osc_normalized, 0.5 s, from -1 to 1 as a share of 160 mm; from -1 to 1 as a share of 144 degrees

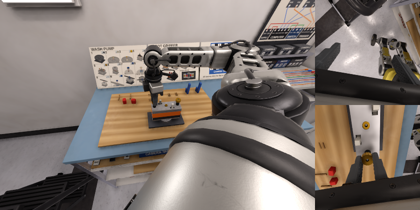R 340 -342 160, 0 0 -100, -84 55 0, 22. L 288 365 388, 0 0 -100, 0 -100 0, 110. Base. Head -51 45. Camera 92 -63 504, 45 -55 -70, -77 -63 0

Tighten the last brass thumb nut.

[0.003, -0.002, 0.000, 0.000, 0.000, 0.172, 0.33, 0.000, 0.000, 0.000, 0.000, 0.000, 0.000, -1.00, 0.000, 0.000, 0.000, 0.000, 0.000]
